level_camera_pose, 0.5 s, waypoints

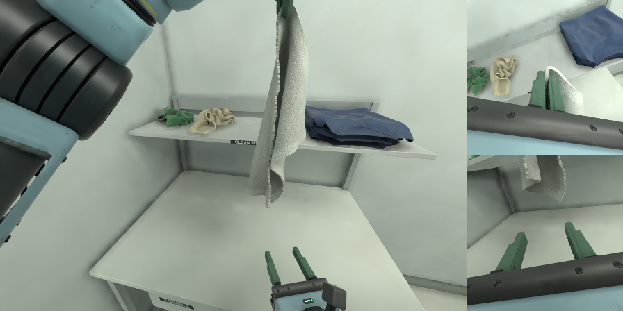R 118 393 259, -13 8 99, 99 -2 14, 60. L 96 -114 405, 26 50 83, 75 43 -50, 3. Base. Head 12 26. Camera 1441, 0 43 90, 100 0 0
R529598315487508599599498514060 L524472351526550583575543450003 B500500500 E500500

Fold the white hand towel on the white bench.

R530598315486508599599498514060 L524472351526549583576543450000
